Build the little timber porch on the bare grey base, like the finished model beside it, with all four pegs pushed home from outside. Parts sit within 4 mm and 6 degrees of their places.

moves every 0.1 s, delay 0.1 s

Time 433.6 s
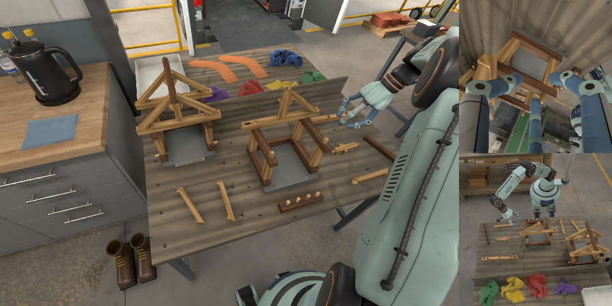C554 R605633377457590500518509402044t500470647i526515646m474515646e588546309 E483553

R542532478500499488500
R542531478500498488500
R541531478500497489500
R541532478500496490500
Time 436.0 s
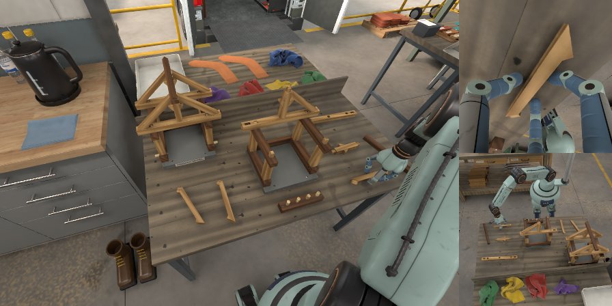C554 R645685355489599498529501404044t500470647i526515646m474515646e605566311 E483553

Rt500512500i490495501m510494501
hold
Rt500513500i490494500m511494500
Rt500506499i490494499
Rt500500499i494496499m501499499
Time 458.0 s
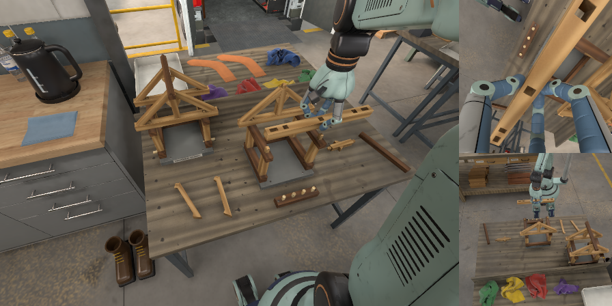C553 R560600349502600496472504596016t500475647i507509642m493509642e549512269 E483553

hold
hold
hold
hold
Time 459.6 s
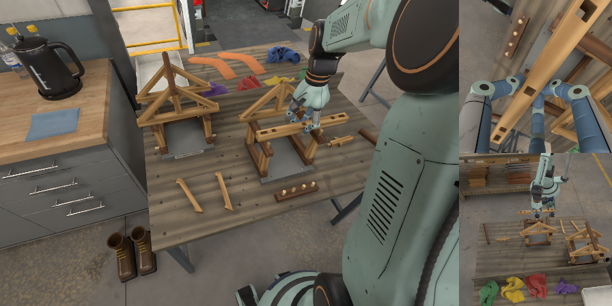C554 R557623366501600495471505596016t500475647i507509642m493509642e550522292 E483553

R498518504i499486495m500486496
R499510501
hold
hold
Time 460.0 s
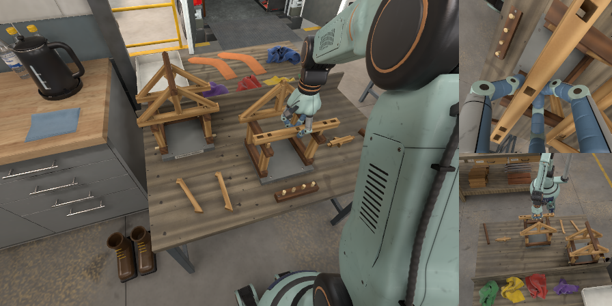C554 R556629368502600496471504596016t500475647i507509642m493509642e550524295 E483553

hold
R501503500499500499500i500486496
R501505501498499498500
R500505501498499498500
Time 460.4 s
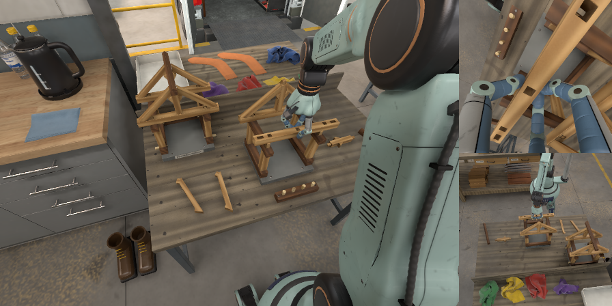C554 R556631368503600495471506595017t500475647i508509642m493509642e550525297 E483553

R500504500499500499500
R500503500m499486497
R501504500
R500507500
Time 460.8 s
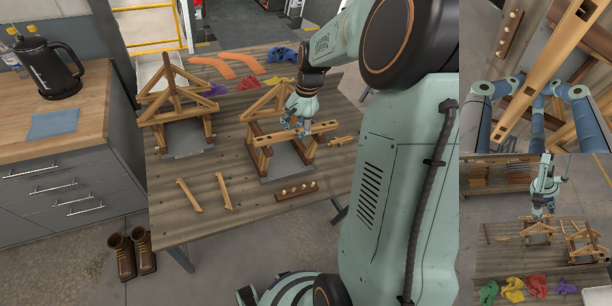C554 R557632368504600494471507595017t500475647i508509642m493509642e550526298 E483553

R500509500
R500510500
R500510500
R500507500
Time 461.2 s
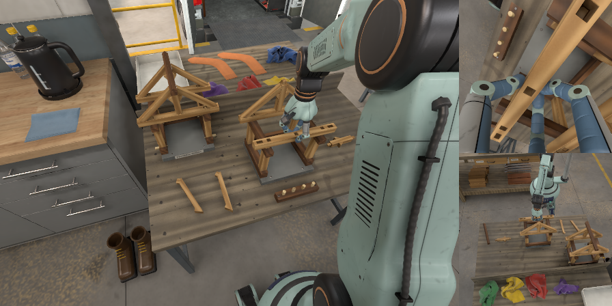C554 R557637368504600494471507595017t500475647i508509642m492509642e550527300 E483553

R500504499
hold
R500500500
hold
Ri501486497m499486497
Rt500517493i498493498m501493498
Rt500506498i500496499m500496499
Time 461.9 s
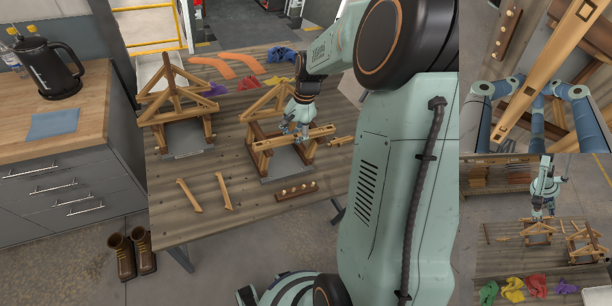C554 R557638368504600494471507595017t500475647i508509642m492509642e550527300 E483553

R500501500t500499500i501500500m499500500
Rt500496500i503501500m497501500
Rt500495499i505502500m495502500
Rt500491500i517507503m483507503
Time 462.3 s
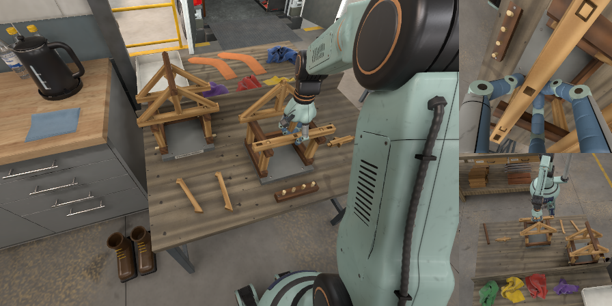C554 R557638368504600494471507595023t500471647i510511642m490511642e550527300 E483553

Rt500494500i518506504m482506504
Rt500499500
Ri507501502
Ri503500501
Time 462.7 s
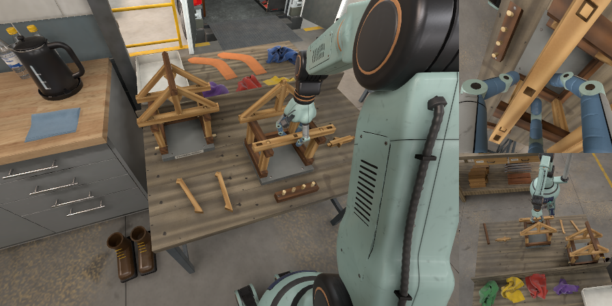C554 R557638368504600494471507595048t500466647i526516646m474516646e550527300 E483553

R500498500
R500492500m499500500
R500484501
R500478502
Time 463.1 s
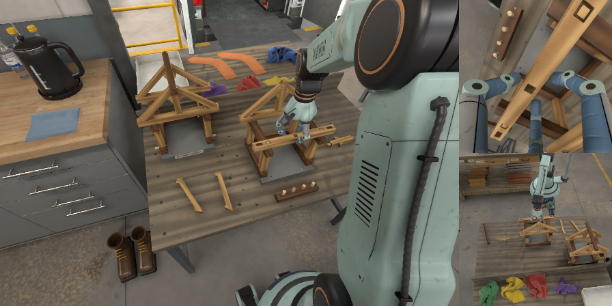C554 R557635368504600494471507595049t500467647i528516647m472517646e550526299 E483553

R501475504
R507479508
R514485512
R524492517500500501500
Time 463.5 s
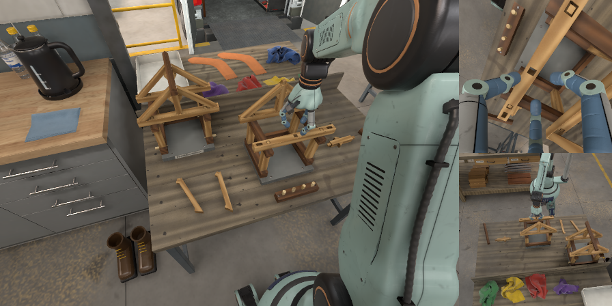C554 R560625372504600494471507595049t500467647i528516647m472517646e551525298 E483553

R534498520501500501500
R543503524
R548505526501499500500
R551506526501499501500
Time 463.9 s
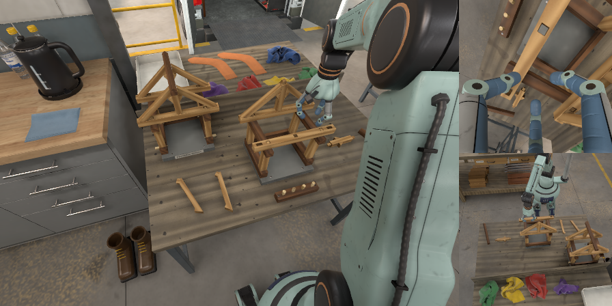C554 R577626382502600495470506595049t500467647i528516647m472517646e559532306 E483553

R552507526502500501500
R552509525502500500500
R551513524502499500500
R546522522502499500500
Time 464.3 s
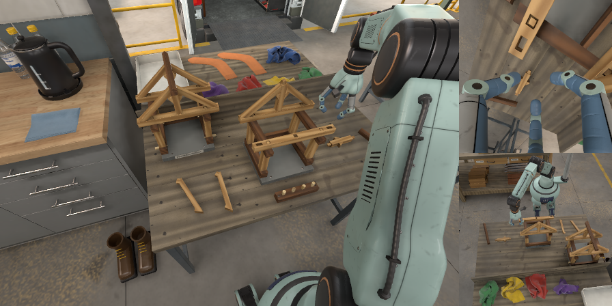C554 R600630393501600496469504595049t500467647i528516647m472517646e572546316 E483553

R541530519502499500500
R534539515502499500500
R529547512
R523551509502500500500
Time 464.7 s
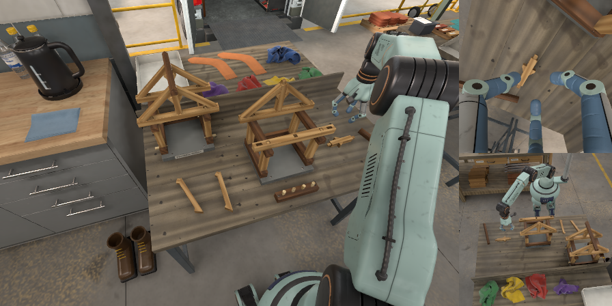C554 R616646400500600498468502595049t500467647i528516647m472517646e582564324 E483553

R519552507
R514547505502500499500
R509539503
R505528501501499500500
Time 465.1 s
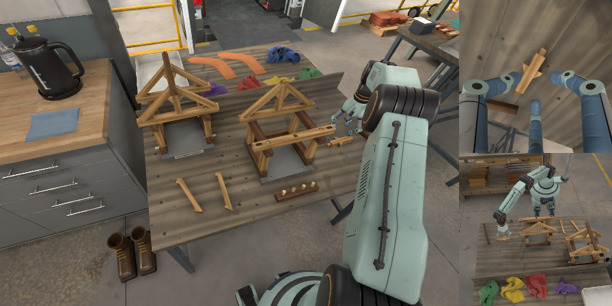C554 R623667402500600500468500595049t500467647i528516647m472517646e587578327 E483553

R502520501
R501510501
R500504500
hold
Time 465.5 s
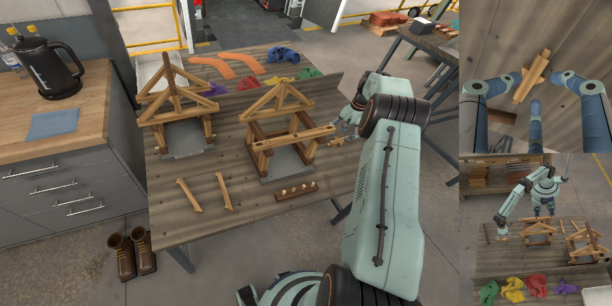C554 R624672402500600500467500594049t500467647i528516647m472517646e588582328 E483553

hold
R500506501t500494500i506503500m494503500
R500512501t500492500i508504500m492504500
R500515500501501500500i507504500
